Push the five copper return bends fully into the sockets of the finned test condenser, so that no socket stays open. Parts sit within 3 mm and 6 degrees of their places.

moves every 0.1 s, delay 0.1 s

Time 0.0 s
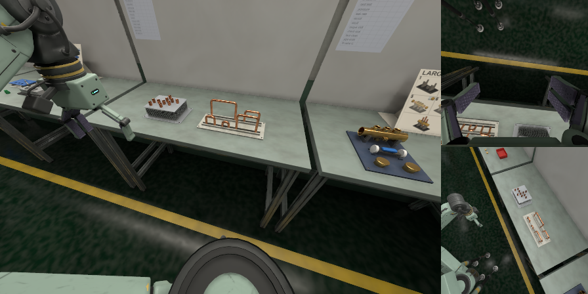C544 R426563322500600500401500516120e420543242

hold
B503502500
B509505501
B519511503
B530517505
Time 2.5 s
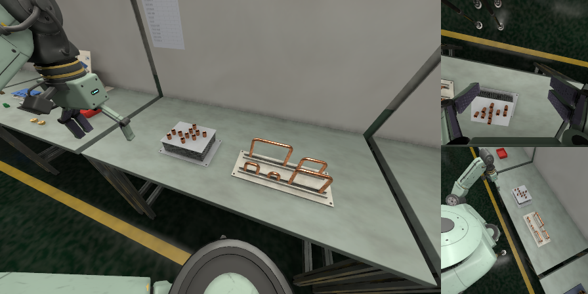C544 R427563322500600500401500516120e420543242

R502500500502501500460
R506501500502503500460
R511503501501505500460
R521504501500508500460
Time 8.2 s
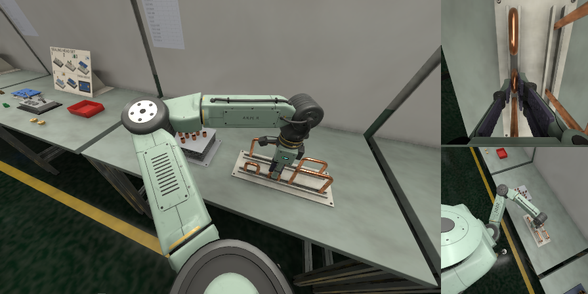C544 R549610328499600501537500593012e459551319

hold
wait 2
R500499500
R500497500
R500492500e500494498
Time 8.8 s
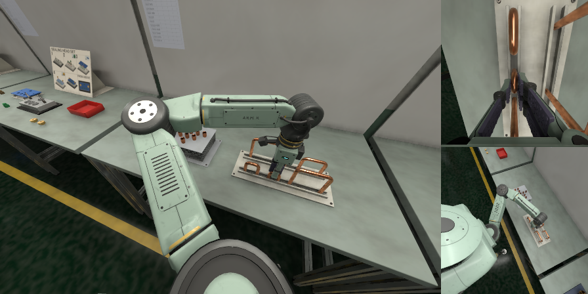C544 R549610328499600500537500593012e459551319

R500485500e501491497
R499476501500499500500e500490496
R497469502499498500500e499487494
R493466504500496500500e497485491
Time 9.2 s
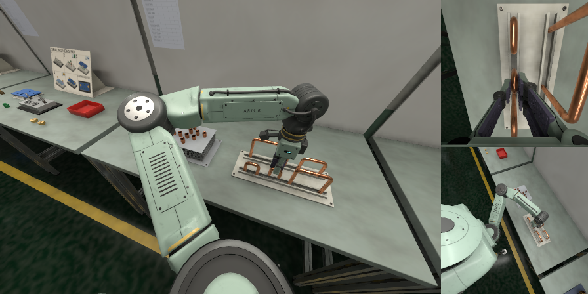C544 R548601328500600500536500593012e459547317

R489466506500494500500e494486489
R483472510500490500500e490489487
R477480513499487500500e486492486
R473488516500484501500e483494485
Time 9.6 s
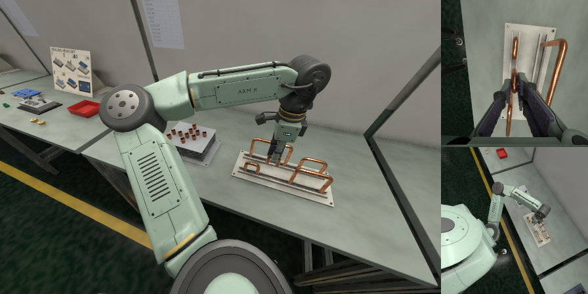C544 R540588333500600500520500598012e455542312

R470493518500482501500e482496484
R468495519500481501500e481497483
R467495519500481500500e482498483
R467494519501481500500e484498484
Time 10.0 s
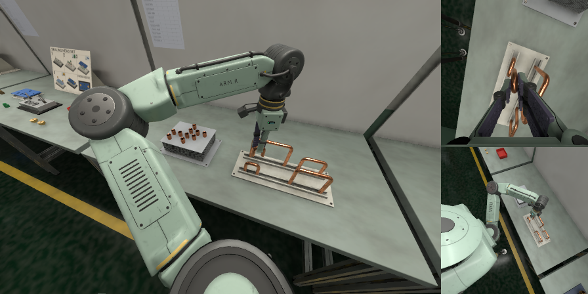C544 R529586340500600500496500600012e447541305

R469495519501481501500e486497485
R468495519500481501500e488496485
R467495519500481501500e490496486
R468495519500481501500e491497487
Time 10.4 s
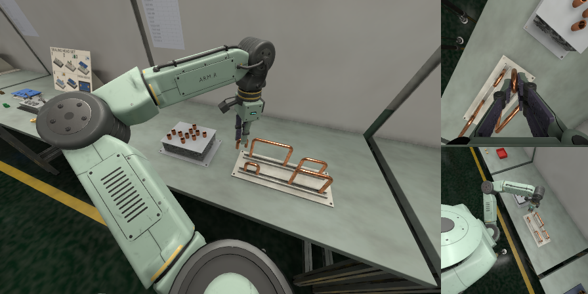C544 R515584348499600500469500595012e442540299

R468495519501480501500e492497488
R468495519501481500500e493497489
R468495519500481500500e494496490
R467495519500481500500
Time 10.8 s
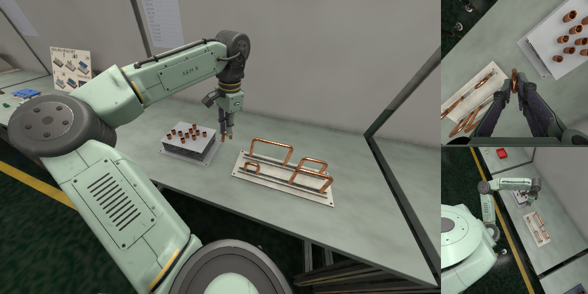C544 R502582356499600499444500583012e439539295

R469495519501481501500e495505497
R468494519501481501500e495511502
R468495519500481501500e496507501
R468496518500481501500e499500499
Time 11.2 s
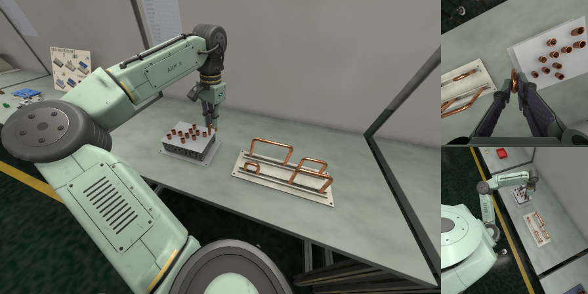C544 R488580364499600499423500564012e437542294

R469496518501482501500e500497498
R470498517501483501500e500499499
R474501515501485501500
R481506511500489501500
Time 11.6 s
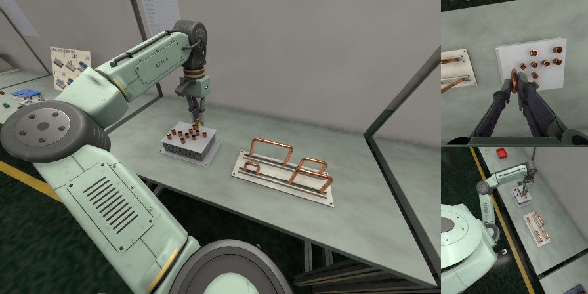C544 R476579371498600499410499543012e437542294

R487508508500492500500
R493509505500495500500
R496508502
R499505501
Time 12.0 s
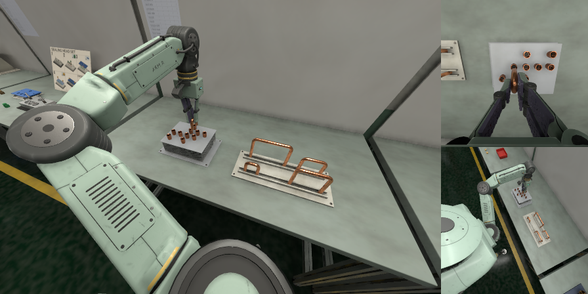C544 R472582373498600499407499536012e436543294

R500502500501500500500
hold
R500500500
hold
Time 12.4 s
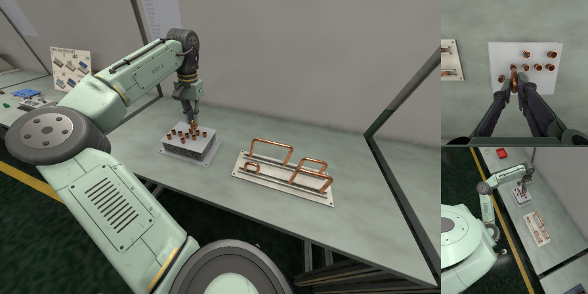C544 R472583373498600500407498536012e435544294

hold
R501501500
R501503500
R501507500e500499499
R501511499
R501513499
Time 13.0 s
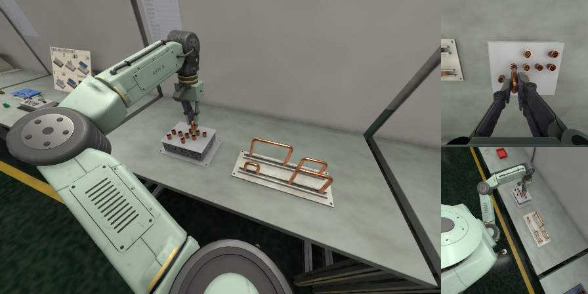C544 R473586373498600500407498536012e435544294

R500513499
R499512500
R500512500
R500512500
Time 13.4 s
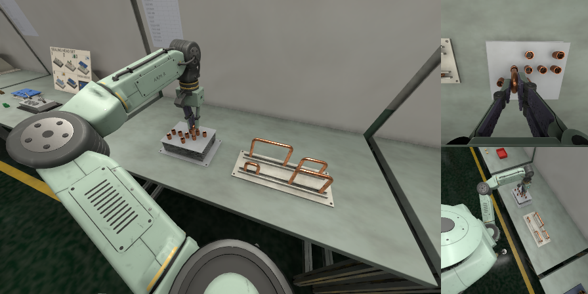C544 R473591373498600500407498536012e434547294

R500511500
R500507500
R500504500500500501500
hold
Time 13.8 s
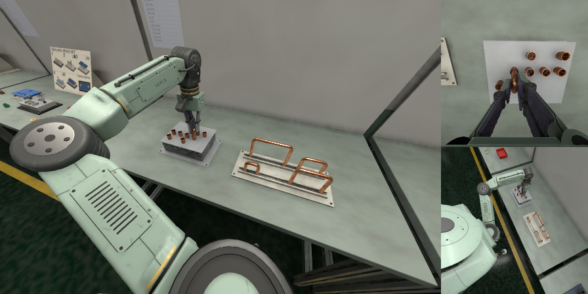C544 R473593373498600500407498536012e433548294

hold
R500502501
R500501501499500500522
hold
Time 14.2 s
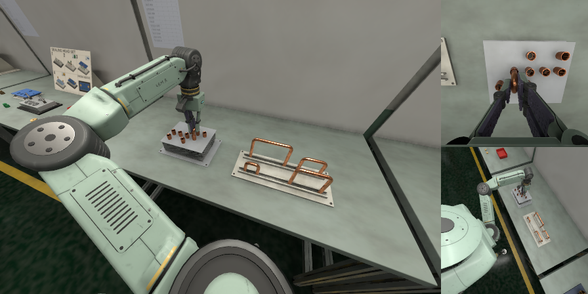C544 R473593373497600500407498536012e433548294

hold
hold
R500499499
hold
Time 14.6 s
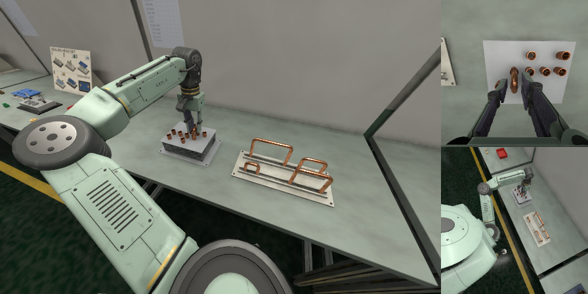C544 R473593373497600499407498536034e433548294

hold
R500499500
R500498500
R501494500
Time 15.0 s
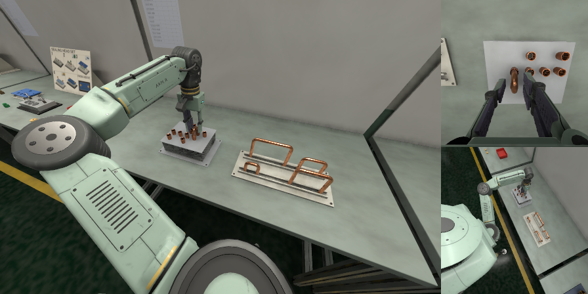C544 R473593373497600499407498536034e433548294

R502490499500501500500e502493498
R505486497500504500500e503491498
R508484495500507500500e503492498
R513486492500510499500e502495499
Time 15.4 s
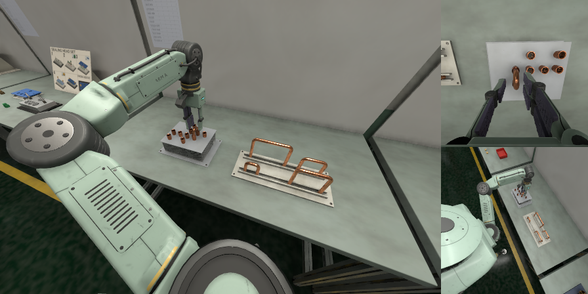C544 R475588372497600500409498540034e435545294

R517490489500514499500e501497499
R520496486499516500500
R523499485499518500500
R524501485499519499500
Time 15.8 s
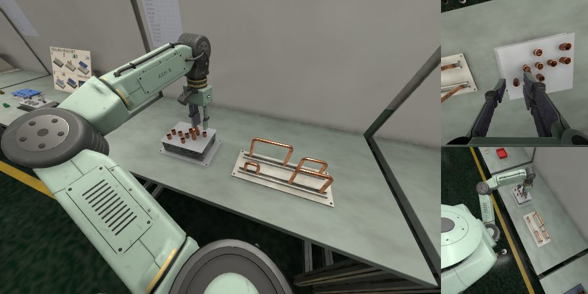C544 R484585366498600500422498562034e435544293

R524502484499519499500
R524503484499519500500e500502502
R524503484500519500500e501501503
R524502485500519499500e501502503
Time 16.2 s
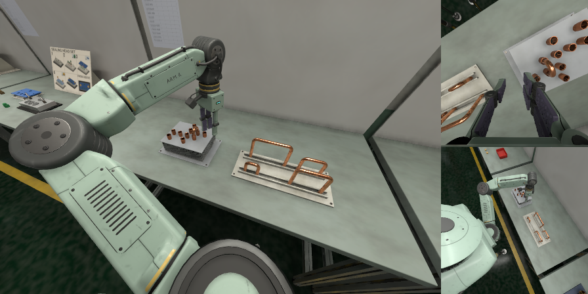C544 R493586360498600500439499579034e435546294

R523502485499519499500
R523502485499519499500
R524502484499518499500
R524502484499519499500
